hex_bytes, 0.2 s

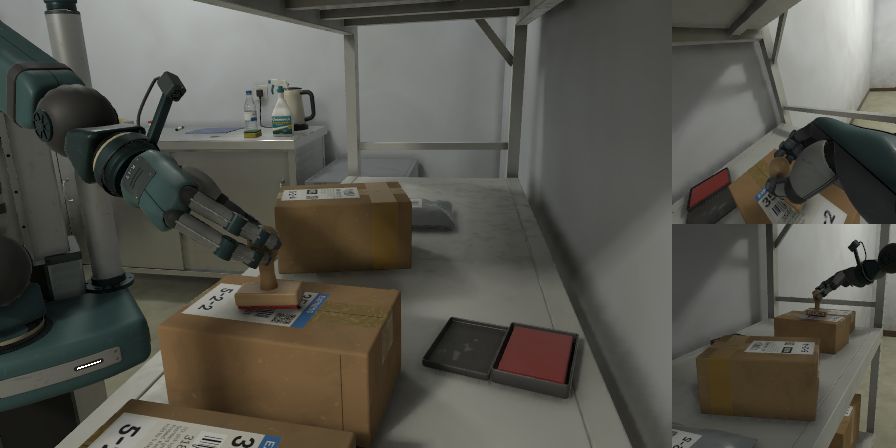R -76 150 461, 81 58 13, 15 0 -99, 25, tips 15 27 124, 24 67 125, 7 67 126. Camera 1206, -1 28 96, 100 4 0

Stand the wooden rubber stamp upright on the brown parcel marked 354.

7D37FA823800800800E51800800800800800800800800800
